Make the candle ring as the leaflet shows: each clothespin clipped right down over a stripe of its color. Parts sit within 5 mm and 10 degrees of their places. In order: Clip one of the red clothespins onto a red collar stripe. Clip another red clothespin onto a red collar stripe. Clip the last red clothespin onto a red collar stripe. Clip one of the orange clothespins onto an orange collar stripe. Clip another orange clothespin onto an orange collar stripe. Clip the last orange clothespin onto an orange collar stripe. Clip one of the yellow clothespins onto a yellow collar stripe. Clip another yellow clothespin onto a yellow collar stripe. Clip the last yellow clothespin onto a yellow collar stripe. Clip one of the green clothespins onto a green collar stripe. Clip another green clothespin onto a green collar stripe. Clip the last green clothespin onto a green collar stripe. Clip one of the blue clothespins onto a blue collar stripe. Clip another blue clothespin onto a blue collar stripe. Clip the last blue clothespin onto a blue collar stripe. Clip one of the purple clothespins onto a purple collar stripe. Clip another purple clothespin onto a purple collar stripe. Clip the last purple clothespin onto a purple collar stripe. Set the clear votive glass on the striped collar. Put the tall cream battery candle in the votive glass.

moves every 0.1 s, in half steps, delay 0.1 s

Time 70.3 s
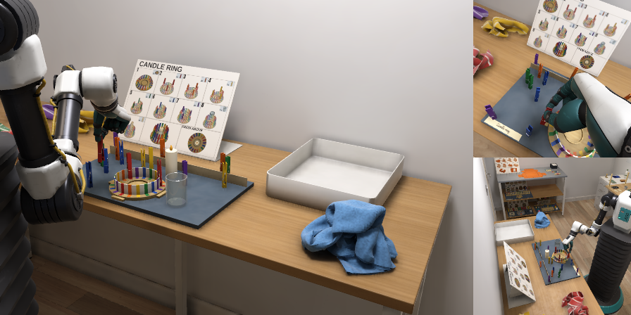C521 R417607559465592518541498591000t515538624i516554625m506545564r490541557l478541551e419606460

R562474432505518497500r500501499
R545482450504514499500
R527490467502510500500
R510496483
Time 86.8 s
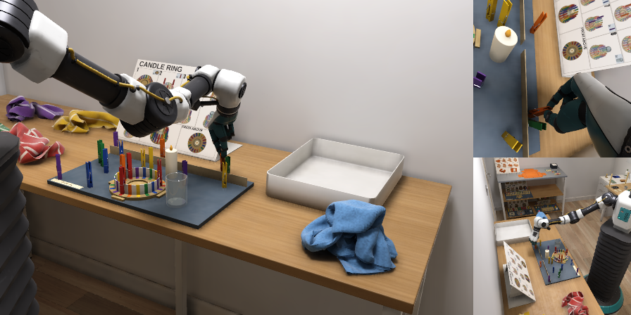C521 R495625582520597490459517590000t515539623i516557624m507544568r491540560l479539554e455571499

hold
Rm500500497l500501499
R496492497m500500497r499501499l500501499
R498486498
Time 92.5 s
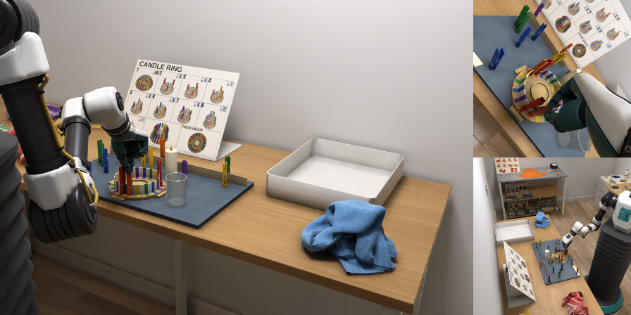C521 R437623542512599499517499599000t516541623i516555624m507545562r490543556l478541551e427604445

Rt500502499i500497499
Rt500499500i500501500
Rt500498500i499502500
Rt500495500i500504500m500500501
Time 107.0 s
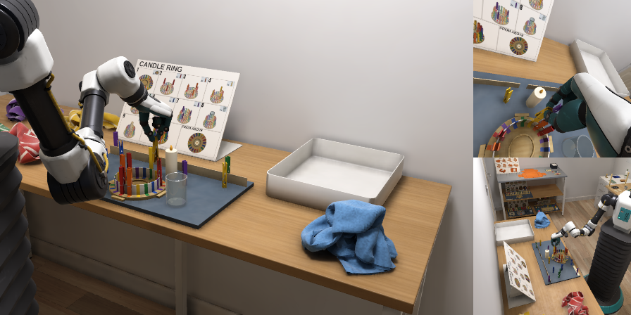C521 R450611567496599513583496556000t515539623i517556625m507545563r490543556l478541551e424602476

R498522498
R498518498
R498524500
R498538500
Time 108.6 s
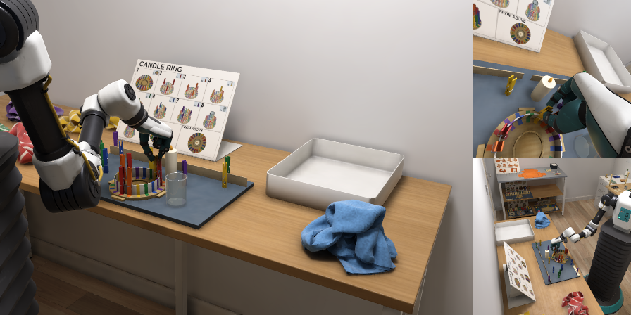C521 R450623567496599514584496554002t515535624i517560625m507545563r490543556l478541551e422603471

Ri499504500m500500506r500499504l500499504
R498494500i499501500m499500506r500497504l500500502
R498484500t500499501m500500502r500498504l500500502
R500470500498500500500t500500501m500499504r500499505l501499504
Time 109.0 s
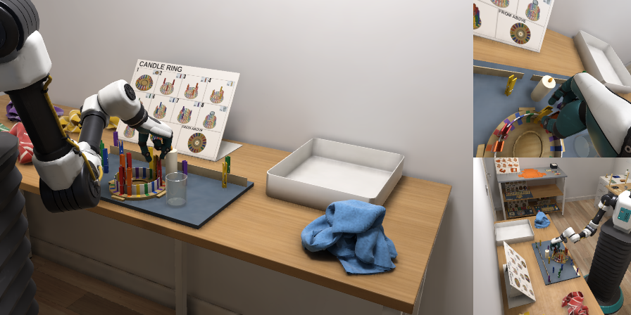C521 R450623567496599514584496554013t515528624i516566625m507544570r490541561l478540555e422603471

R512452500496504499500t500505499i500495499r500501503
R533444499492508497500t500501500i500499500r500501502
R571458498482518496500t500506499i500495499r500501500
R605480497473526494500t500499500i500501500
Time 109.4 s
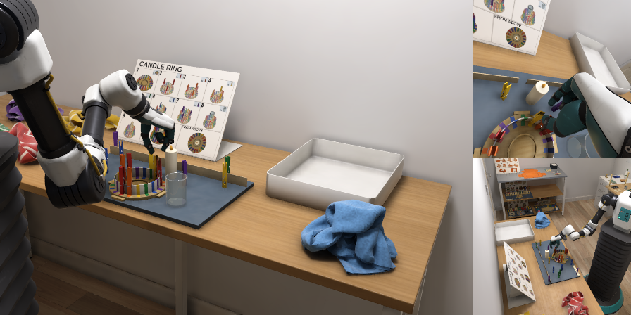C521 R452616567497599512585496553009t515530624i515564625m507543574r490540566l479539559e425602474

R628498496469530494500t500505499i500495499m500500499l500500499
R630504494466530495500t500498501i500501501m500500501l500501500
R620506493468526496500r500500501
R608506495472524498500l500500501
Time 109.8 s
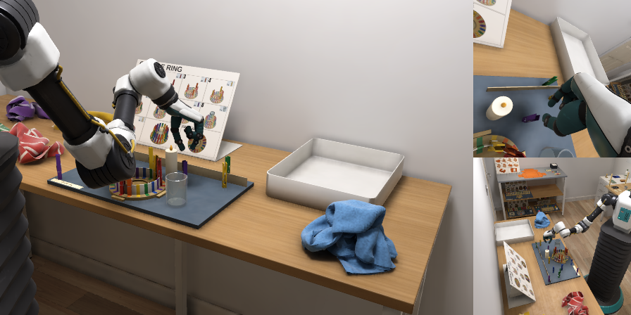C521 R475615565501600493593502537005t515532624i516562625m507543573r490541565l479539559e438593485

R590508494478520497500
R573508496482516499500
R547508497488510498500
R527504498492506499500
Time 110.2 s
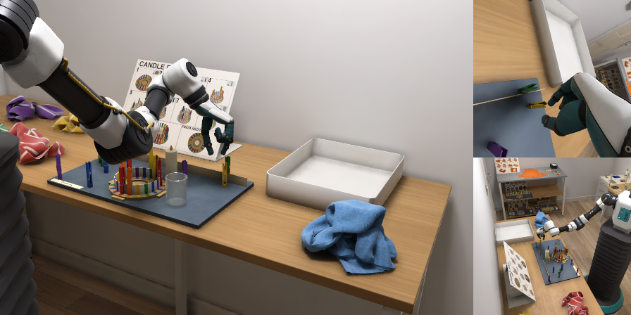C521 R493617564499597476597507523009t515530625i516564626m507543575r490541566l479539560e444584494

R510502497
hold
hold
R496498497
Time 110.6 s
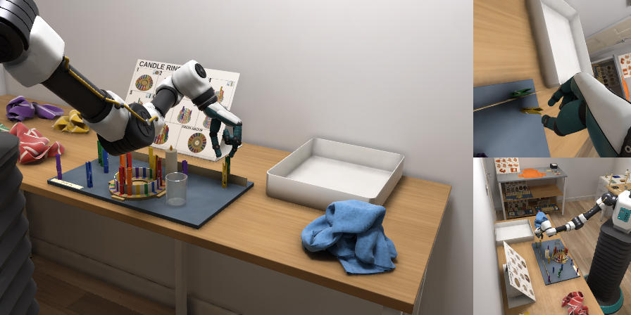C521 R497618564498596473598507520009t515530625i516564626m507543575r490541566l479539560e444582497

R496506497
R496516497
R499524496502500498500
R498528498t500506500i500494500
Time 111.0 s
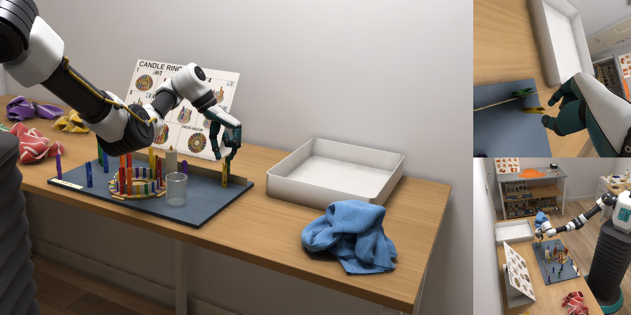C521 R497620564499596473598507520009t515530625i516564626m507543575r490541566l479539560e444582497

R498522498
R498514498t500506500i501494500
Rt500506500i501494500
Rt500503499i501496499
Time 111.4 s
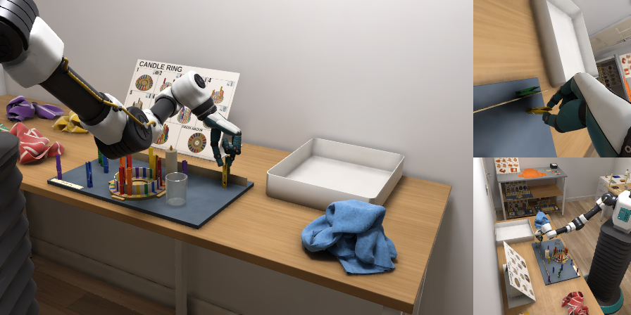C521 R497625564499596474598506520001t515535625i516559626m507543575r490541566l479539560e443583496

Rt501509496i502490496m500500498r500500498l500500498
Rt501515494i502485493m500500497r500500497l501500497
Rt502517494i502485494m500500497
R496492497t502515495m500500497r500500497l501501497
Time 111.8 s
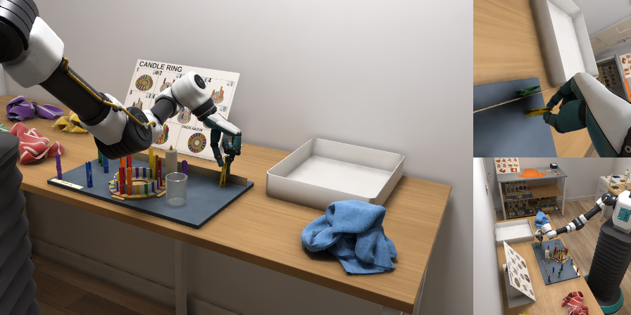C521 R497625564499597474598506520000t515537624i516555625m507543572r490540564l479539558e443583496

R496482497500498502500m500500497r500500497
R489472494500492502500m500500497l500500498
R475464490500482500500m500500497r500500497l500500498
R456462484501470496500
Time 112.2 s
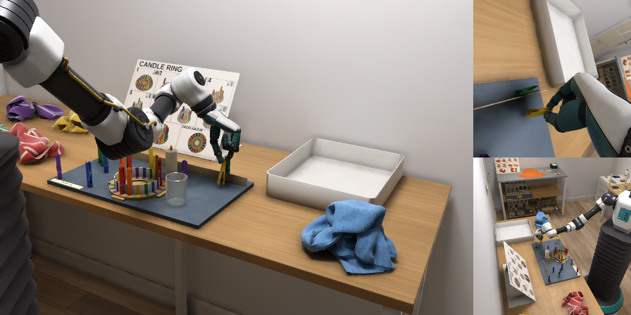C521 R496622563499596474597507523000t515539624i516555625m507543569r490540561l479540555e443583496

R445464478501462496500m500500497r500500497l500501498
R435468473501454496500
R429470472500450498500m500500497r499501498l500501498
R423470471503444496500
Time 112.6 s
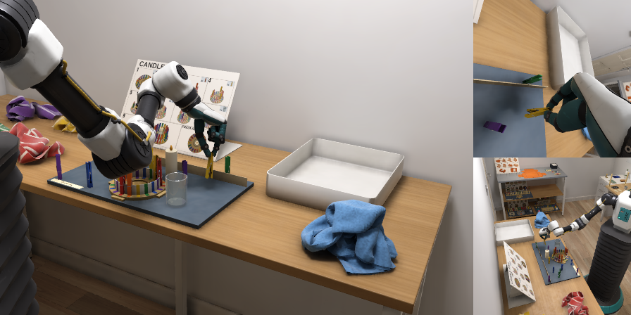C521 R486616559509596475588504547000t515539624i516555625m507543566r491540558l479541553e444590485

R416468468503440496500
R408468465505434497500t503513495m500501498r500501499l500501499
R402466462504430499500
R399466459504426499500
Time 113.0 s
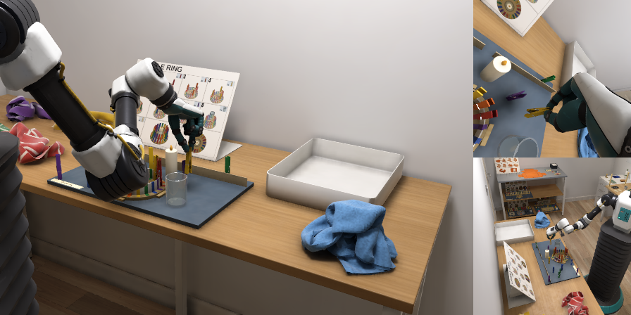C521 R471611554520597483563500578000t516539623i516555625m507544563r490542557l478542551e445595471

R395464457504424499500t502512496m500501500r500502499
R395468459506422499500
R398470461506424501500
R412476465504434503500
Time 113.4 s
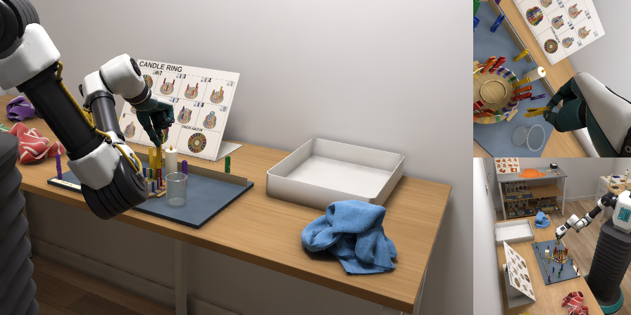C521 R453604546527596499518496598000t516540623i516555625m507545563r490543556l478542551e447596456

R433484474504450503500
R457494488502470502500
R478498497
R490498503
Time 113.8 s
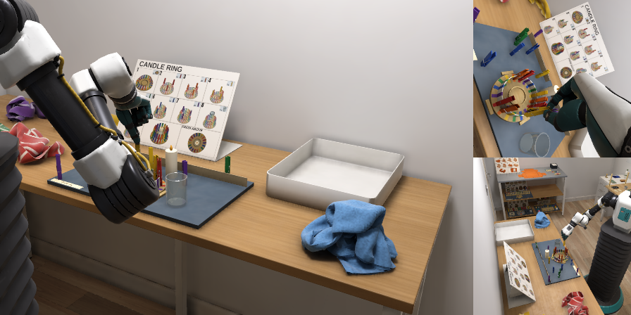C521 R442602542526596508488495599000t516540623i516555625m507545563r490543556l478542551e453593446

hold
hold
hold
hold
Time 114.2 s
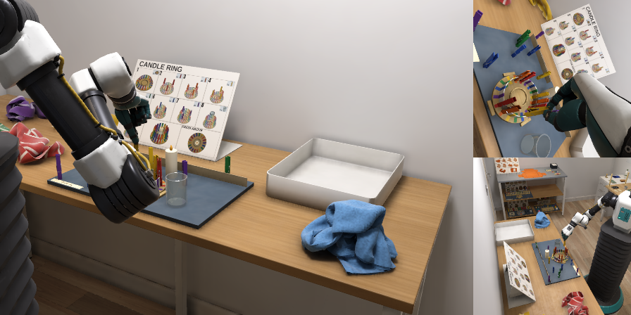C521 R441602542525596508488495599000t517540623i516555625m507545563r490543556l478542551e453592446

R495498503
R495498505
hold
hold
Rt500511496i502487495
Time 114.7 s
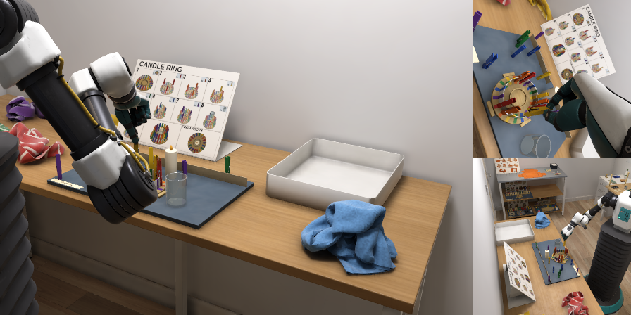C521 R441602542525597508488494599000t517540623i516554625m507545563r490543556l478542551e452593447

hold
R496500501
R498514502500496498500
R498530500500492498500
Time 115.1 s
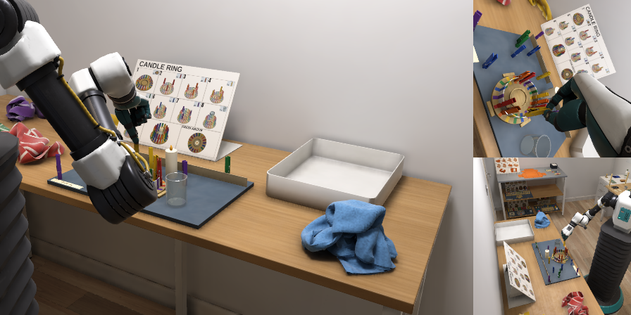C521 R441602542525597508488495599000t516540623i516554625m507545563r490543556l478542551e452594447

R500542498500488498500
R500544498501486496500
R498544500501488496500
R496542501
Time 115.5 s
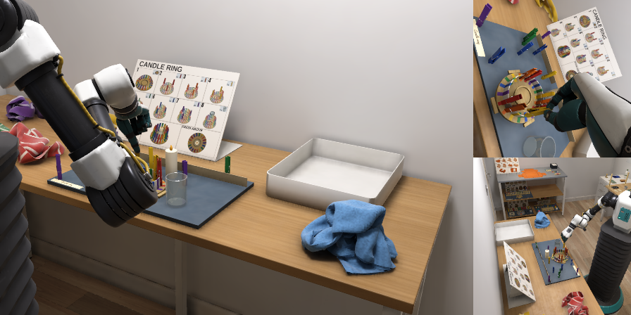C521 R442609542526596510481495598000t515540623i516554625m507545563r490543556l478542551e453592442

R496534501
R496528501
R498522502
R498520502
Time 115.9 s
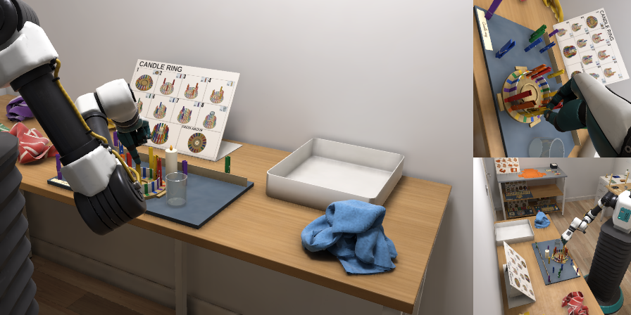C521 R442616542526596511479495598000t515540623i516554625m507545563r490543556l478542551e448595439

R498528502
R498540500
R496532499
R498514500
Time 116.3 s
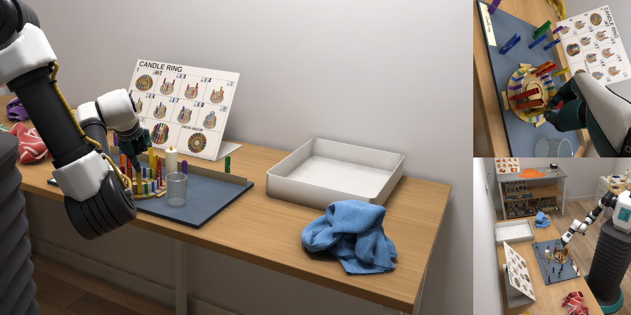C521 R442622542526596511479495598000t515540623i516554625m507545563r490543556l478542551e444597438

R498504502
Rt503511496
hold
R498504500t502506498i501493497
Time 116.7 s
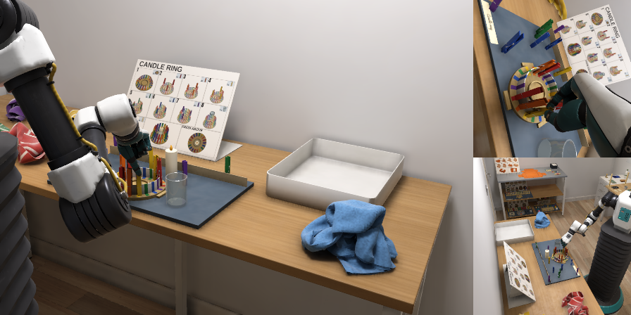C521 R442624542527596512479494598000t514540623i516554625m507545563r490543556l478542551e443597437

Rt500501500i500499500
Rt500499500i500502500
Rt500498500i500502500
Rt500492499i499507499m500500502r500499502l500499501
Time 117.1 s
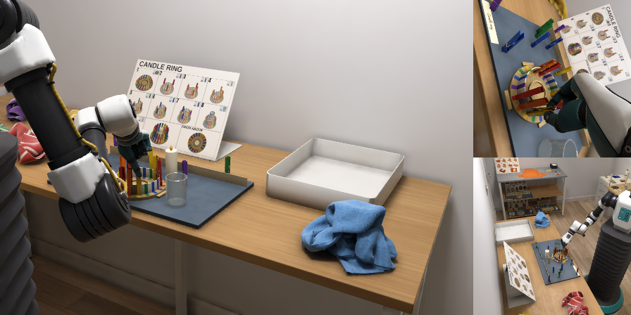C521 R442624542526596511479495598000t514537624i516557626m507545563r490543556l478542551e443597437

Rt501490500i499509500m500498504r500498504l500498504
Rt501492500i499508500m500498507r500496505l501497504
Rt501497500i500503500m499500505r500498506l501499505
R498492502m499500504r500500504
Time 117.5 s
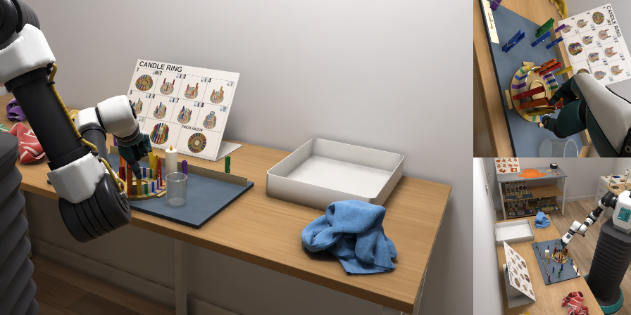C521 R442624542526596511479495598012t515528624i515566625m507544567r490541560l478540554e443597437

R498480502m500501503r500501503l500500503
R499464510500500502500t500501500i500499500m500500504r500500503l500500503
R499448524497498504500t501506499i501494499m500500502r500500501l500500501
R501448553495498507500t500500501i500499500m500500502r500500502l500500501
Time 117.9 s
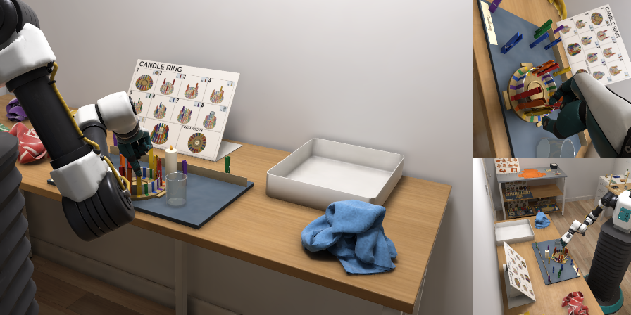C521 R442622542526596511479495598013t515527624i515567625m506544572r490541564l478539558e445596438

R502466587490498513500t500505500i500495499m500499500r500500499l501500500
R504488616488498516500t499499500i499501500m500500501r500500501l501500501
R502500628485498518500t500506499i500494499m500500499r500500499l500500499
R502504626485498518500t500501500i500501500m500500501r500500501l500500501
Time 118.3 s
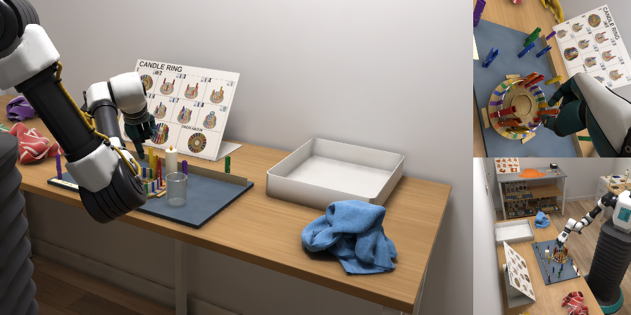C521 R442615556519598506478498597007t515531624i516562624m506543573r490540565l479539559e446597457

R501506619487498518500t501505499i501496499m500500499r500500499l500500499
R501506605490498517500t500496501i500504501m500500501r500500501l500500501
R502508589492500513500i499503501
R502508569493500509500
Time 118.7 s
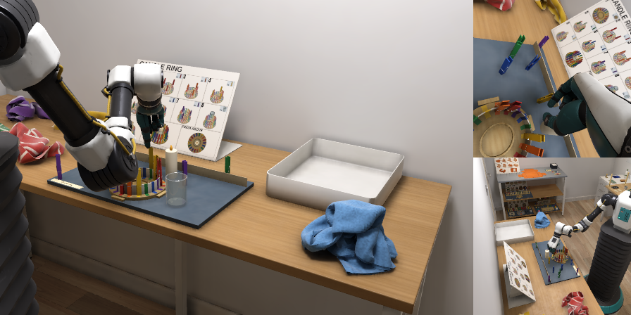C521 R443617579506600497476505597003t515534623i516561624m507543573r490540565l479539559e437594483

R502508547495500505500
R498504526
hold
R498498500502500500500
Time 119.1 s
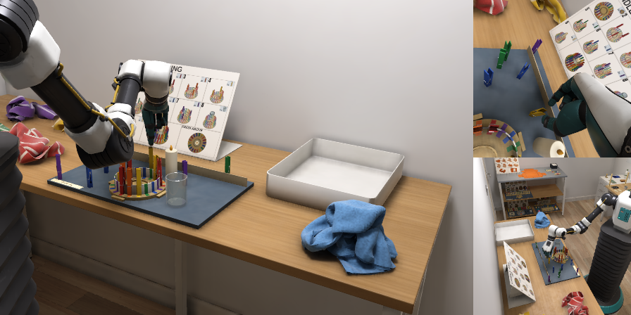C521 R443619590501600492475508597009t515530624i515564625m507543574r490540566l478539560e433589495

hold
hold
hold
hold
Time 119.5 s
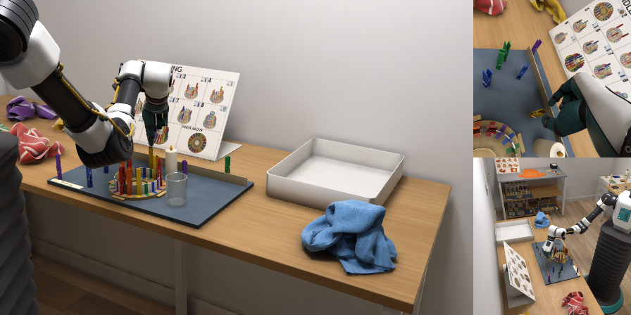C521 R443619590501600493475507597009t515530624i515564625m507543574r490540566l478539560e433589495

R498496498
R501496496
hold
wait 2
R498504498
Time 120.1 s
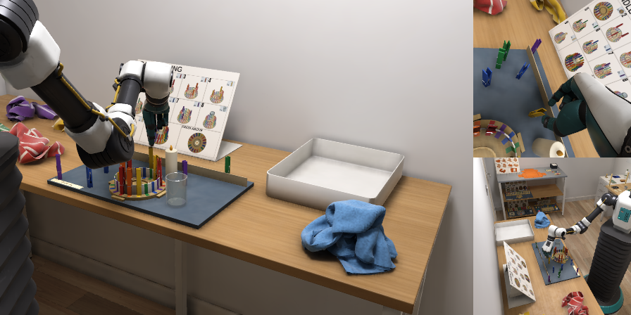C521 R443619590501600493475507597009t515530624i515564625m507543574r490540566l478539560e434589495

R496512497500502498500
R496522497
R496524497t500505500i500496500
R496518497
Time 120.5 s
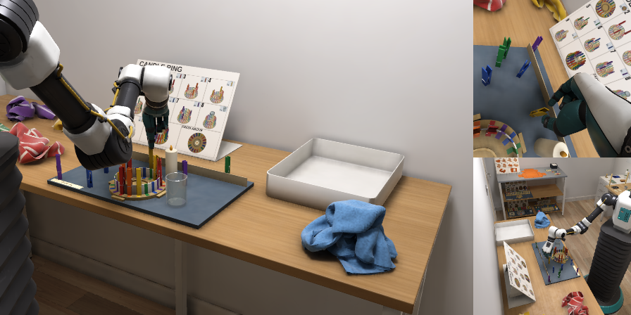C521 R443622590502600493476507597009t515530624i515564625m507543574r490540566l478539560e433590495

R496510497t500505500i501496500
R498502498t500504500i501496500
Rt500504500i501496500
Rt500502500i500498500
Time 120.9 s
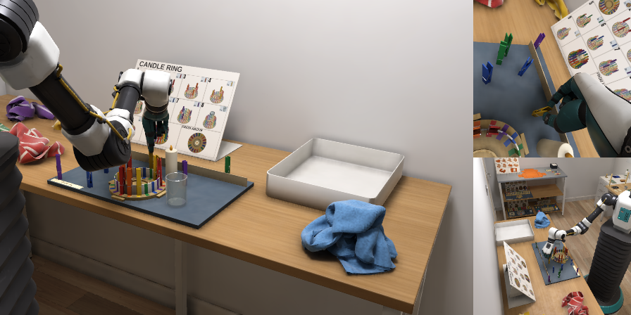C521 R443625590502600493476507597001t515535625i516559625m507543574r490540566l478539560e432590494

Rt500505498i500495498m500500499r500500499l500500499
Rt501511496i501490496m500500497r500500497l501500497
R498492498t502516494i503485494
R498482498m500500497r500500497l501501497
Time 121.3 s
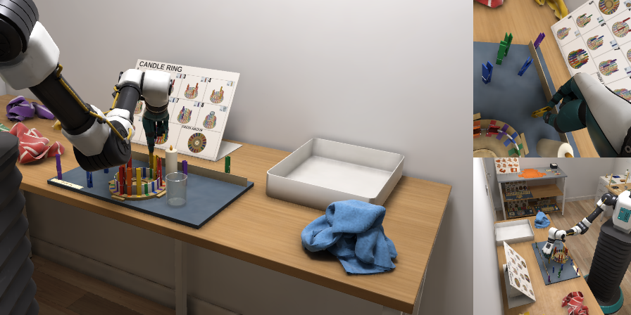C521 R443625590502600493476507597000t515537624i516557625m507544572r490540564l479539558e432590494

R495458495502496500500t501514495m500500497r500500497l501500498
R490426488502488500500i501487495m500500497r500500497l500500498
R478400469504472503500t501512496m500500497r500500497l500500498
R463390444506450503500
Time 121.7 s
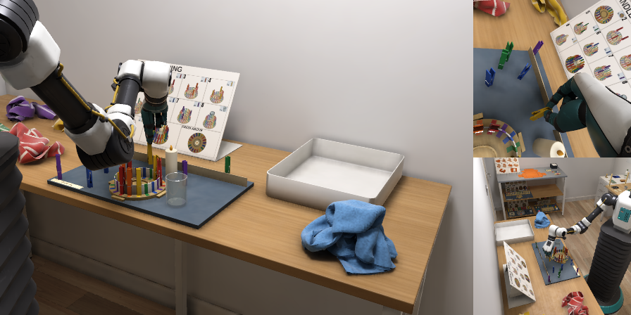C521 R442616589502600494472506596000t515539623i516556624m507544569r490540561l479540555e434590494

R450402422507432505500m500500497r500501497l500501498
R444424413509420507500
R442452411507416509500m500500497l500501498
R442478413507416509500m500500497r499501498
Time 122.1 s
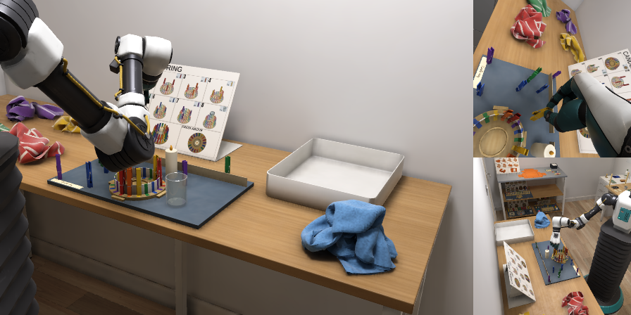C521 R433599575501600501434500575000t515540623i516556624m507544566r491541558l479541553e445587489

R450502426503430508500
R465522449501452508500m500501498r499501499l500501499
R480526473499474506500
R490516488
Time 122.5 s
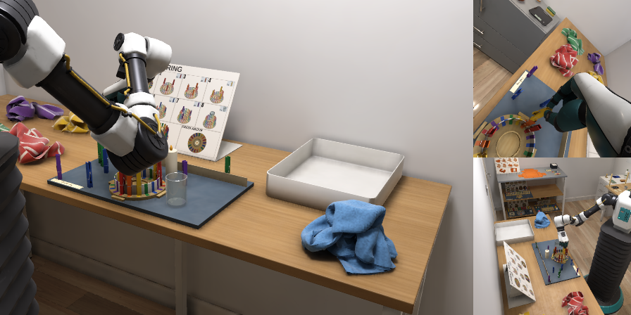C521 R425601563496600502409495542000t515540623i516556624m507545563r490542556l478542551e453585482

R494504497500496502500
hold
hold
R498518500
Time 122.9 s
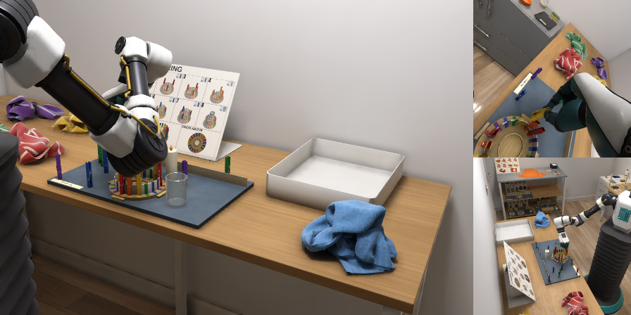C521 R424602562495600502408494539000t515540623i516556624m507545562r490542556l478542551e453586481

R500542500498500498500
R500560500
R498556500498498498500
R498542500
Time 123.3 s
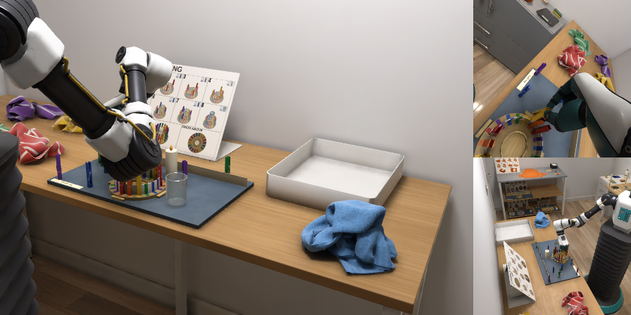C521 R425611562495600501408495539000t515540623i516556624m507545562r490542556l478542551e450588480

R498528500
R498520498
R498520498
R498530498
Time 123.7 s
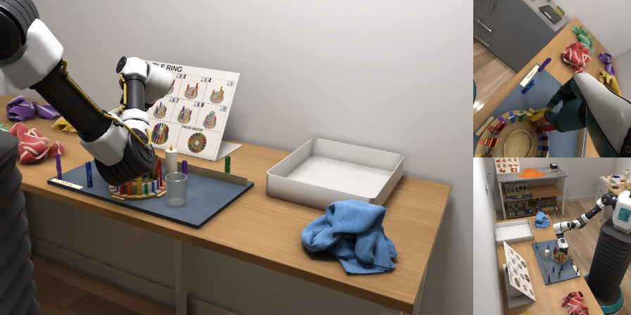C521 R425617562496600501408496539000t515540623i516556624m507545562r490542556l478542551e447591479

R498538500
R496530497
hold
R498500498
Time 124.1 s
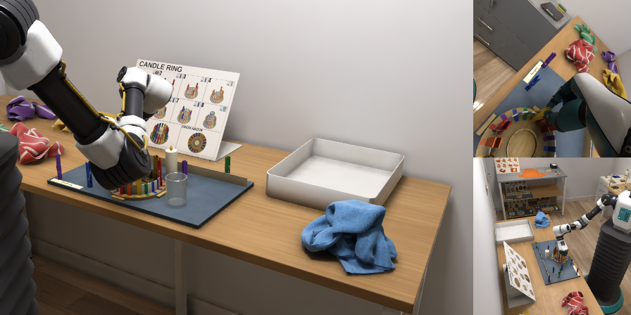C521 R425623562495600501408495539000t515540623i516555624m507545562r490542556l478542551e445592478

hold
hold
Rt501506498i501494498
Rt500499500i500499500
Rt500498500i500502500
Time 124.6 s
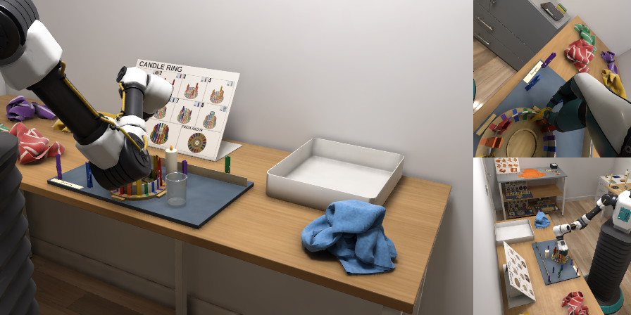C521 R425623562496600501408495539000t515539623i516556625m507545562r490542556l478542551e445592478

Rt500497500i500503500
Rt500493500i499507500m500500502r500499502l500499501
Rt500490500i499509500m500499507r501497503l501498505
Rt500493500i499506500m500499505r500499506l500499503
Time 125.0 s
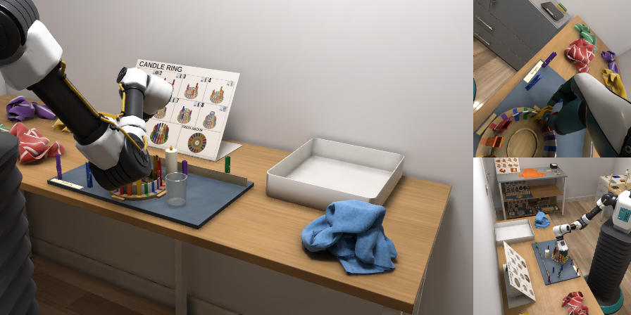C521 R425623562496600501408496539006t515533624i516562625m507545564r490541557l478541552e445592478

Ri500502500m499499507r500500504l501498503
R498490500m499500505r500499503l501498503
R498480500m500500505r500500502
R498464500t500502500i500499500m500500503r500500504l500500504
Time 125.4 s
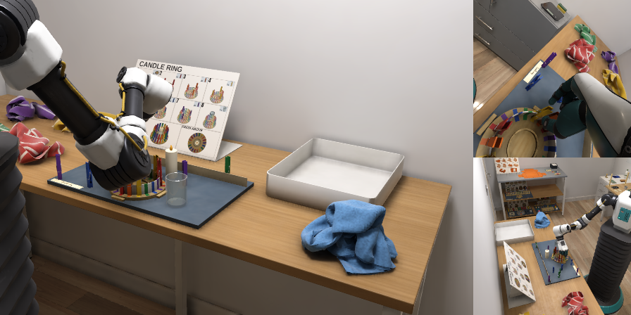C521 R425623562496600501408496539013t515528624i515567625m506543572r490540563l479539557e445592478

R498448500t501507499i501494499m500500501r500501502l500501501
R498444500t500501500i500498500m500500501r500500502l500501502
R498452500t501506499i501493498m500500499r500500499l500500499
R496470497t500499500i499500500m500500501r500500501l500500501
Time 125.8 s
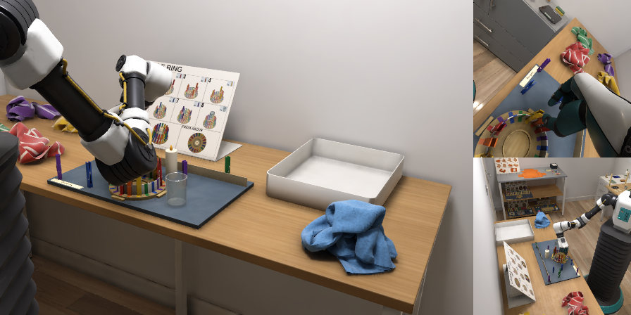C521 R425614562496600501408496539007t515531623i516563625m506543574r490540565l479539559e448590480

Rt500506499i500494499m500500498r500500499l500500499
Rt499499501i499502501m500500501r500500501l501500501
Rt500505499i500495499m500500499r500500498l501500499
Rt500495501i500505501m500500502r500500501l500500501
Rt500495501i499504501
